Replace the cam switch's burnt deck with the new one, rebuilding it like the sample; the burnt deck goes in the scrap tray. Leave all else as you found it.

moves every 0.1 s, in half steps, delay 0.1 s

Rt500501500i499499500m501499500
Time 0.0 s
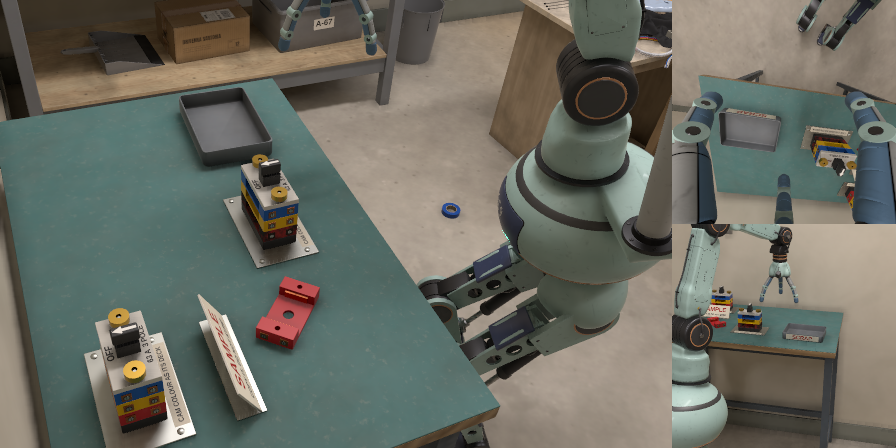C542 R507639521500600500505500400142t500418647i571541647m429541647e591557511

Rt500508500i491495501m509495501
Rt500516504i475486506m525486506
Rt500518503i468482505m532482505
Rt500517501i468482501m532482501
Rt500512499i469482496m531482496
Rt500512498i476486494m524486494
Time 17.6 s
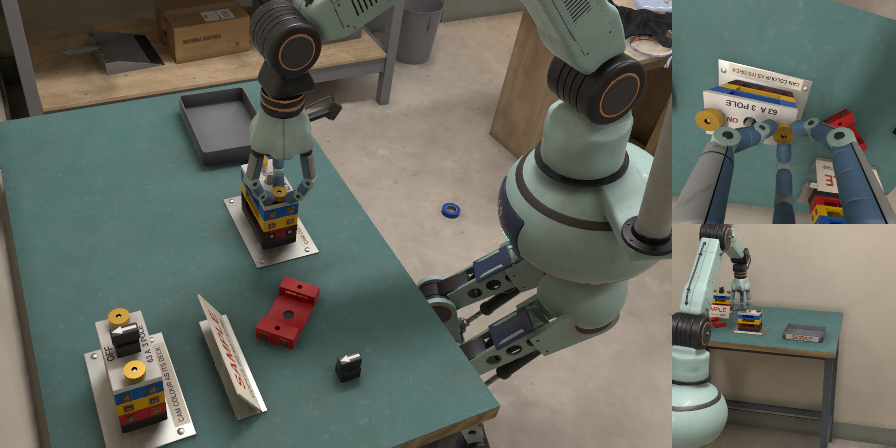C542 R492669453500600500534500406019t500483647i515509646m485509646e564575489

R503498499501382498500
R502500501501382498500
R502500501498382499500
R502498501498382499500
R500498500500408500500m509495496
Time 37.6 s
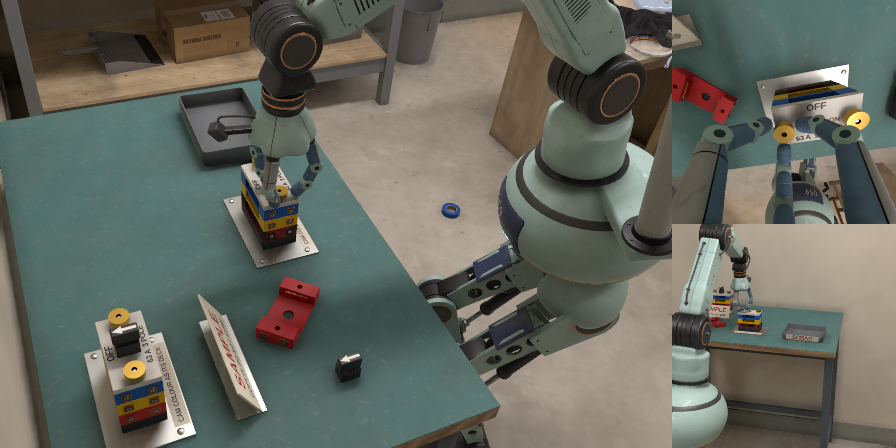C542 R492669453500600501538499592031t500476647i521511647m480512647e564574489

R500500500499568502500
R500500500500526500500
hold
hold
Rt500505500i495498500m505497500
hold
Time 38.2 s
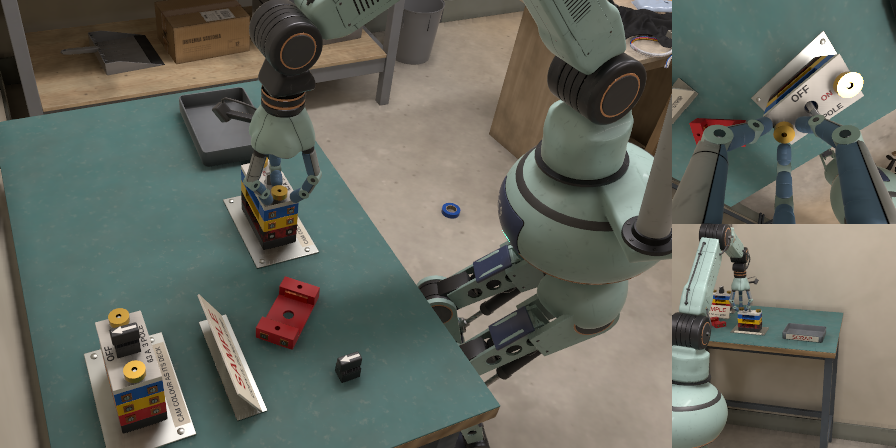C542 R492669453500600501572499569031t500476647i521511647m480512647e564574489

Rt500505500i495498500m505497500
Rt500505500i495497500m505497500
Rt500500499i500500499m505497500
Rt500503499i496498498m503498498
Rt500506497i492495496m507496495
Rt500508497i490494496m508495495
R500500500500492500500i491495496
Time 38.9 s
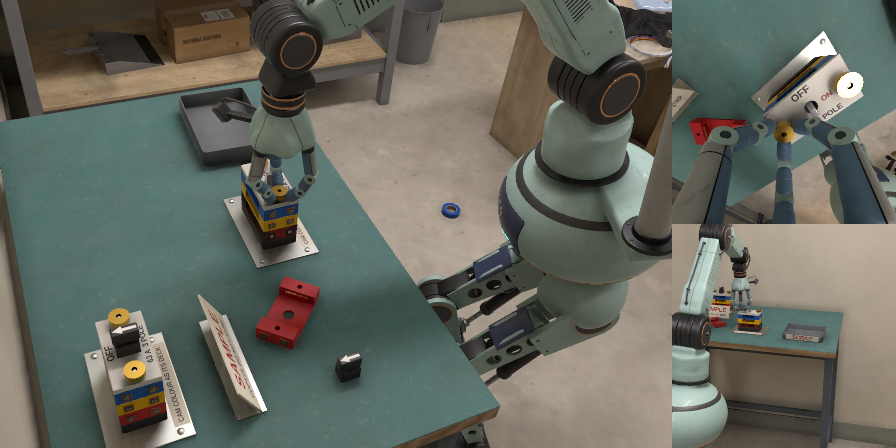C542 R492669453500600501572499569020t500481647i516510647m486508647e564575489

R500498500500452500500
R501498498500408500500
R501500498500386500500i492494496
R501500498500382500500t500508497i491493495m510495495
R501498498501382498500i489492494m511494494
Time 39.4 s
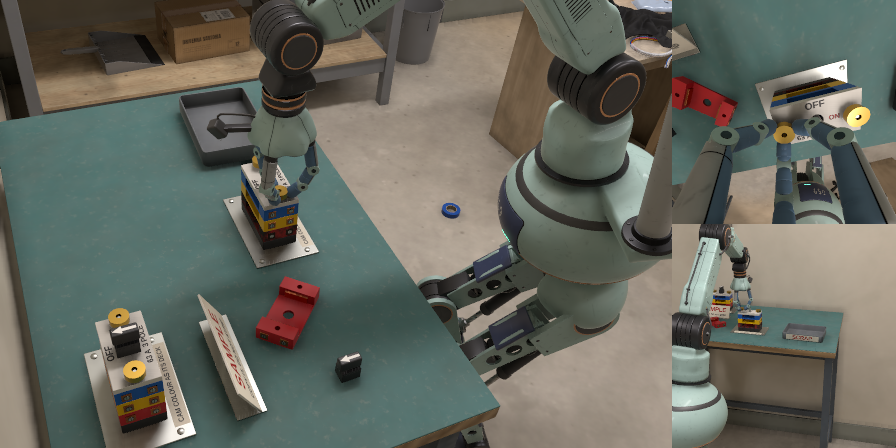C542 R492669453499600501524499597020t500482646i516510647m485508647e564574489

R500498500501380498500t500508496m512494494
R500500500498382499500
R501498498498382499500
R501498498501380498500
R501498498501380498500
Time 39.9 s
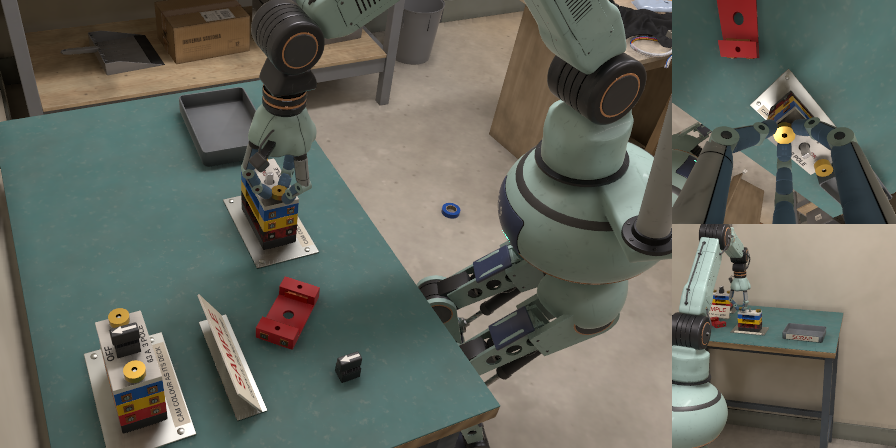C542 R492669453499600500424499566019t500483646i516510647m486509647e565574489

R501498498498382499500
R501498498498384499500
R501498498500382500500
R501498498501380498500
R503498499501382498500
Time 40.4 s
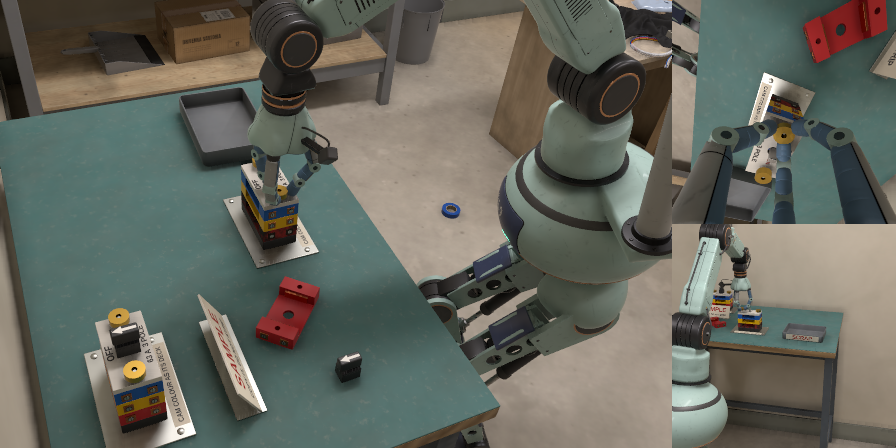C542 R492669453499600500407499462019t500482646i515510646m485508647e565574489

R503498499500382500500
R503498499500382500500
R500498500501380498500
R500498500501382498500i491492495
R502498501500382500500
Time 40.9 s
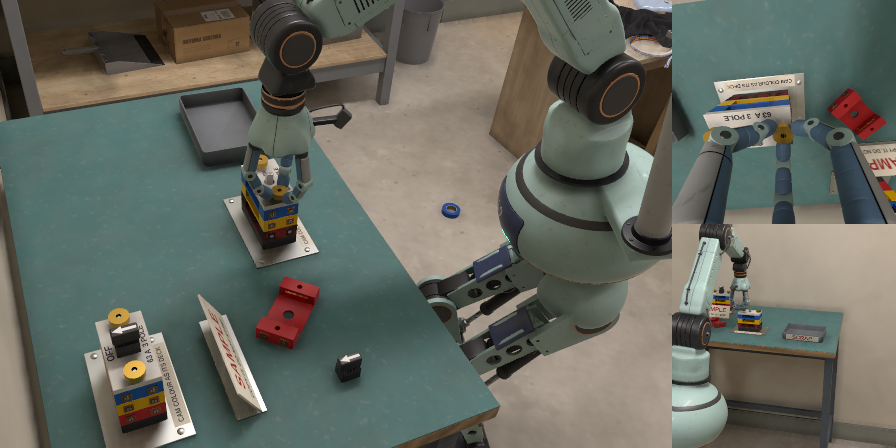C542 R492669453500600500503500400019t500482646i515509646m485508647e564575489

R502498501500382500500
R500498500501382498500
R500498500501382498500
R502498501500382500500
R502498501500380500500
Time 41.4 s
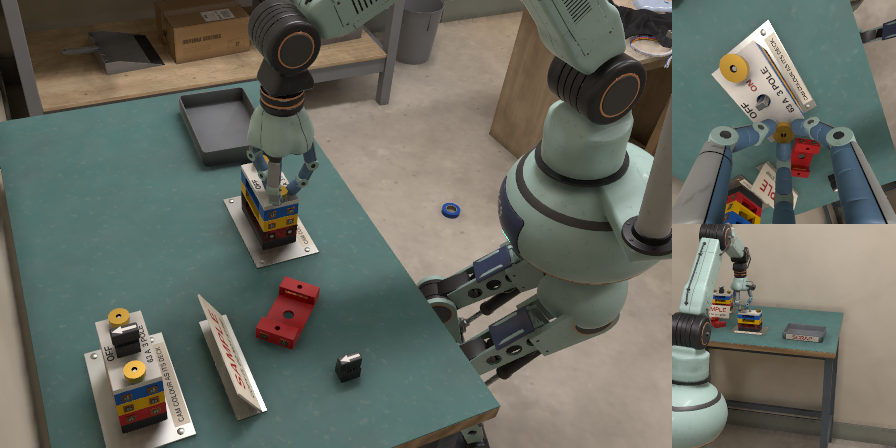C542 R492669453501600501585500447019t500482646i516509647m486508647e564575489

R500498500500390500500
R500498500500430500500
hold
R501498498500496500500t500508497i491495496m511496495
Rt500506498i493496497m509496496
